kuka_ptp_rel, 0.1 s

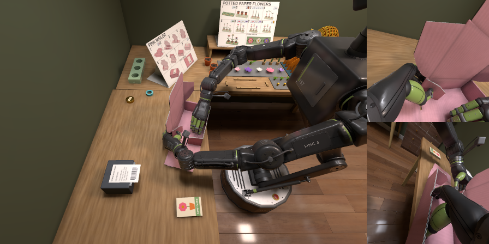R joints 59 31 -77 86 77 -48 -21, 499 -39 795, 2 2 -100, 36 93 2, 96, tips 15 -10 122, 21 106 124, 4 108 125, -12 107 122, -28 103 103. L joints 57 9 -44 24 113 -54 -18, 642 34 826, -25 -84 -48, -97 26 5, 16, tips 15 -36 121, 21 -64 124, 4 -69 124, -13 -69 122, -27 -70 109. Torso joints 406. Base. Camera 619 548 1533, -2 -63 -77, -100 0 2

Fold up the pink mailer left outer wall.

R: GRIP(87.1)
L: PTP_REL {A1 0.15, A2 -0.79, A3 0.70, A4 -1.56, A5 0.66, A6 -0.54, A7 -0.65}
L: GRIP(11.0)
L: SET_thumb({thumb_x -0.4, thumb_y -0.9, thumb_z 0.5})
L: SET_index({index_x 0.0, index_y 2.4, index_z -0.6})
L: SET_middle({middle_x 0.0, middle_y 3.5, middle_z -0.3})
L: SET_ring({ring_x 0.0, ring_y 4.4, ring_z 0.0})
L: SET_little({little_x 0.0, little_y 3.4, little_z 0.0})
